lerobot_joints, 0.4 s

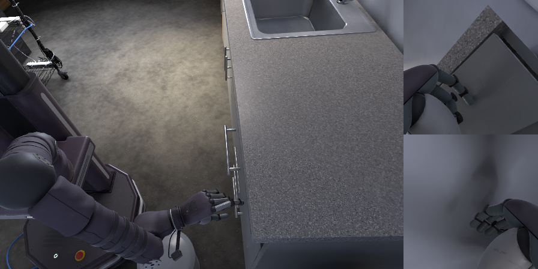R joints 3 -41 22 130 42 33 56, 376 -57 1156, 29 95 -9, 86 -30 -41, 114, tips 15 -24 137, 21 109 141, 4 109 141, -13 110 136, -28 111 118. L joints 23 37 -40 113 59 -75 -11, 201 773 769, -25 80 -54, 16 -52 -84, 44, tips 15 0 139, 16 -84 141, 7 -35 80, -9 -32 70, -22 -32 63. Torso joints 343. Camera 465 734 1489, -61 -6 -79, 0 100 -7
{"right_j1.pos": 3.1, "right_j2.pos": -41.0, "right_j3.pos": 22.0, "right_j4.pos": 130.1, "right_j5.pos": 41.9, "right_j6.pos": 32.7, "right_j7.pos": 56.1, "right_grip.pos": 100, "right_thumb_x.pos": 15.1, "right_thumb_y.pos": -24.4, "right_thumb_z.pos": 137.4, "right_index_x.pos": 21.1, "right_index_y.pos": 109.2, "right_index_z.pos": 140.6, "right_middle_x.pos": 3.9, "right_middle_y.pos": 109.5, "right_middle_z.pos": 140.5, "right_ring_x.pos": -12.6, "right_ring_y.pos": 110.0, "right_ring_z.pos": 135.9, "right_little_x.pos": -28.1, "right_little_y.pos": 111.1, "right_little_z.pos": 118.2, "left_j1.pos": 22.8, "left_j2.pos": 37.2, "left_j3.pos": -39.7, "left_j4.pos": 112.8, "left_j5.pos": 58.7, "left_j6.pos": -74.6, "left_j7.pos": -11.1, "left_grip.pos": 39, "left_thumb_x.pos": 15.5, "left_thumb_y.pos": 0.1, "left_thumb_z.pos": 139.3, "left_index_x.pos": 16.4, "left_index_y.pos": -83.9, "left_index_z.pos": 140.7, "left_middle_x.pos": 6.7, "left_middle_y.pos": -34.9, "left_middle_z.pos": 79.9, "left_ring_x.pos": -8.9, "left_ring_y.pos": -32.2, "left_ring_z.pos": 70.0, "left_little_x.pos": -22.2, "left_little_y.pos": -31.8, "left_little_z.pos": 62.8, "t1.pos": 342.8}

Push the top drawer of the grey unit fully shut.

{"right_j1.pos": 3.1, "right_j2.pos": -41.0, "right_j3.pos": 22.0, "right_j4.pos": 130.2, "right_j5.pos": 41.9, "right_j6.pos": 32.7, "right_j7.pos": 56.1, "right_grip.pos": 100, "right_thumb_x.pos": 15.1, "right_thumb_y.pos": -24.4, "right_thumb_z.pos": 137.4, "right_index_x.pos": 21.1, "right_index_y.pos": 109.2, "right_index_z.pos": 140.6, "right_middle_x.pos": 3.9, "right_middle_y.pos": 109.5, "right_middle_z.pos": 140.5, "right_ring_x.pos": -12.6, "right_ring_y.pos": 110.0, "right_ring_z.pos": 135.9, "right_little_x.pos": -28.1, "right_little_y.pos": 111.1, "right_little_z.pos": 118.2, "left_j1.pos": 26.7, "left_j2.pos": 39.1, "left_j3.pos": -41.0, "left_j4.pos": 109.1, "left_j5.pos": 50.9, "left_j6.pos": -70.8, "left_j7.pos": -7.6, "left_grip.pos": 40, "left_thumb_x.pos": 15.4, "left_thumb_y.pos": 0.2, "left_thumb_z.pos": 139.3, "left_index_x.pos": 15.8, "left_index_y.pos": -88.3, "left_index_z.pos": 140.8, "left_middle_x.pos": 6.7, "left_middle_y.pos": -34.9, "left_middle_z.pos": 80.2, "left_ring_x.pos": -8.9, "left_ring_y.pos": -32.7, "left_ring_z.pos": 70.3, "left_little_x.pos": -22.2, "left_little_y.pos": -31.8, "left_little_z.pos": 62.2, "t1.pos": 342.8}
